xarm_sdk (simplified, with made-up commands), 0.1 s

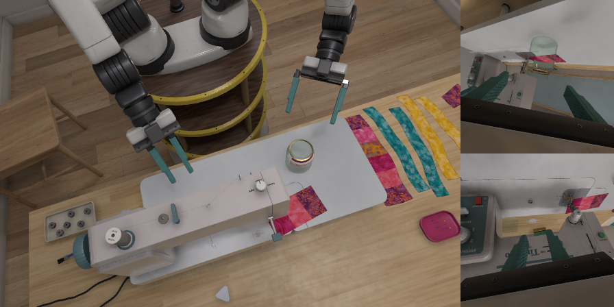R 573 -116 279, 68 17 -71, -25 97 0, 36. L 498 255 216, 72 -55 -42, 61 79 0, 110. Camera 876 -4 934, -43 2 -90, 29 95 -11
right.set_servo_cartesian([573.3, -115.8, 279.3, -179.8, 44.8, -165.5])
right.set_gripper_position(278)
left.set_servo_cartesian([498.3, 254.9, 216.5, -179.4, 65.0, 142.9])
left.set_gripper_position(850)

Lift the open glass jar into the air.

right.set_servo_cartesian([573.5, -116.2, 278.9, -179.9, 44.9, -165.5])
right.set_gripper_position(255)
left.set_servo_cartesian([499.3, 255.4, 216.7, -179.4, 65.0, 142.9])
